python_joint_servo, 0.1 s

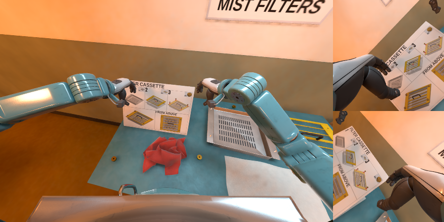R joints 38 36 -32 124 28 -82 34, 497 -169 279, 25 6 -97, 93 25 26, 56, tips 15 11 124, 21 82 125, 4 82 125. L joints 72 55 -76 124 -145 65 -119, 496 172 279, 25 -6 -97, -93 25 -26, 56, tips 15 -11 124, 21 -82 125, 4 -82 126. Torso joints 445. Base. Head 0 50. Camera 107 0 637, 64 0 -77, 0 -100 0
right.servo_j([0.665, 0.636, -0.565, 2.171, 0.493, -1.429, 0.585])
right.gripper.move(0.056)
right.move_thumb(0.015, 0.011, 0.124)
right.move_index(0.021, 0.082, 0.125)
right.move_middle(0.004, 0.082, 0.125)
left.servo_j([1.261, 0.957, -1.322, 2.171, -2.530, 1.129, -2.076])
left.gripper.move(0.056)
left.move_thumb(0.015, -0.011, 0.124)
left.move_index(0.021, -0.082, 0.125)
left.move_middle(0.004, -0.082, 0.126)
torso.move(0.445)
base.move(0.000, 0.000, 0.000)
head.move(0.000, 0.871)

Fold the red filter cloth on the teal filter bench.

right.servo_j([0.666, 0.636, -0.566, 2.182, 0.490, -1.438, 0.591])
right.move_thumb(0.015, 0.012, 0.124)
right.move_middle(0.004, 0.083, 0.125)
left.servo_j([1.261, 0.966, -1.321, 2.183, -2.531, 1.130, -2.073])
left.move_thumb(0.015, -0.012, 0.124)
left.move_index(0.021, -0.083, 0.125)
left.move_middle(0.004, -0.082, 0.125)
base.move(-0.004, 0.003, -0.005)
head.move(-0.002, 0.872)
